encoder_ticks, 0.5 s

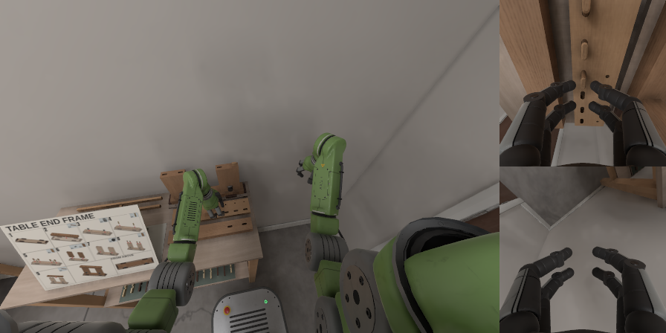R joints 19 -12 65 72 131 132 56, 531 -358 1067, 32 -12 -94, 55 83 8, 29, tips 18 -23 147, 18 22 146, -18 23 146, -18 -23 147. L joints -10 -3 42 66 146 128 -32, 502 67 919, 0 -21 -98, 100 0 -1, 21, tips 18 18 147, 18 -18 147, -18 -18 147, -18 18 146. Torso joints 814. Base. Camera 111 -14 1658, 65 -11 -75, -17 -98 0
2269,1907,2785,2869,3543,3549,2689,29,18,-23,147,18,22,146,-18,23,146,-18,-23,147,1930,2010,2527,2799,3713,3507,1679,21,18,18,147,18,-18,147,-18,-18,147,-18,18,146,814,0,0,2048

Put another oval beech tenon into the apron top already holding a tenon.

2269,1907,2785,2869,3543,3549,2689,30,19,-24,146,18,22,146,-18,23,146,-18,-23,147,1929,2015,2505,2796,3732,3474,1696,21,18,18,147,18,-19,146,-18,-18,147,-18,17,146,814,0,0,2048
